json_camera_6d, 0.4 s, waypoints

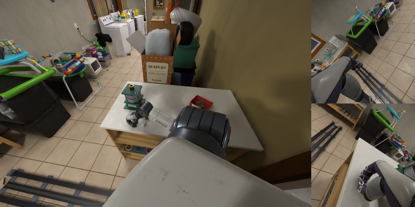R -160 152 747, 0 70 72, -93 -27 26, 8, tips 16 36 122, 24 60 125, 6 58 124, -10 41 57, -22 41 51. L -487 18 340, 0 70 72, 85 37 -37, 96, tips 15 12 123, 21 -106 124, 4 -106 125, -13 -107 122, -28 -104 102. Base. Head -58 46. Camera 660, 0 -70 -72
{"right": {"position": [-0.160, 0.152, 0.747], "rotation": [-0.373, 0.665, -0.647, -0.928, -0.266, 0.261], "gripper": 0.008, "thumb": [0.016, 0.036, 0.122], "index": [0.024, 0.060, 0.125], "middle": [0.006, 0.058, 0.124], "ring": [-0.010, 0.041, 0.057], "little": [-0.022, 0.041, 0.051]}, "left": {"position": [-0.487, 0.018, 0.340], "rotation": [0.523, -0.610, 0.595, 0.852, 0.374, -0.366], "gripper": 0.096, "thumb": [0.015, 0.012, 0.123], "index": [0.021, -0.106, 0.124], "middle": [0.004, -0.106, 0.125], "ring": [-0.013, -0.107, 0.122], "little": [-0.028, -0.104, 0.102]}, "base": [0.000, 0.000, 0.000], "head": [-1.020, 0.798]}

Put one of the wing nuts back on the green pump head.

{"right": {"position": [-0.167, 0.081, 0.720], "rotation": [-0.356, 0.671, -0.650, -0.934, -0.256, 0.248], "gripper": 0.000, "thumb": [0.016, 0.047, 0.118], "index": [0.022, 0.054, 0.122], "middle": [0.006, 0.052, 0.122], "ring": [-0.010, 0.043, 0.056], "little": [-0.022, 0.042, 0.050]}, "left": {"position": [-0.487, 0.017, 0.339], "rotation": [0.523, -0.610, 0.595, 0.852, 0.374, -0.366], "gripper": 0.096, "thumb": [0.015, 0.012, 0.123], "index": [0.021, -0.106, 0.124], "middle": [0.004, -0.106, 0.125], "ring": [-0.013, -0.107, 0.122], "little": [-0.028, -0.104, 0.102]}, "base": [0.000, 0.000, 0.000], "head": [-1.019, 0.797]}
